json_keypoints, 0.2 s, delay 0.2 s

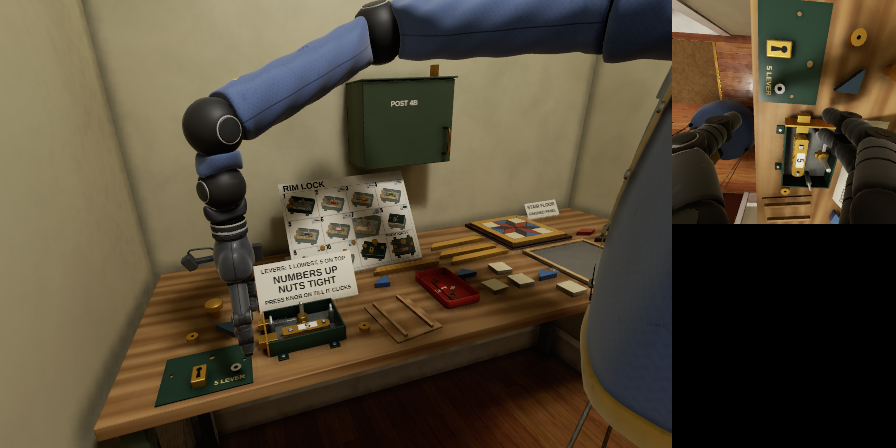R 669 165 103, 0 -1 -100, 86 -51 0, 105, tips 0 -69 177, 15 60 178, -15 59 178. Base. Camera 160 427 484, 66 -68 -34, -73 -68 -5
{"arm": {"points": [669.3, 166.5, 223.1, 615.1, 197.2, 102.9, 723.3, 133.8, 103.4], "thumb": [0.0, -68.6, 176.9], "index": [15.2, 59.8, 178.2], "middle": [-15.2, 58.8, 178.1]}, "base": [0.0, 0.0, 0.000]}

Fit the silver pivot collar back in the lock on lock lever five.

{"arm": {"points": [673.4, 191.1, 174.9, 633.6, 214.5, 54.6, 714.8, 167.0, 55.2], "thumb": [0.0, -54.5, 177.0], "index": [15.2, 40.7, 170.3], "middle": [-15.2, 39.5, 167.8]}}
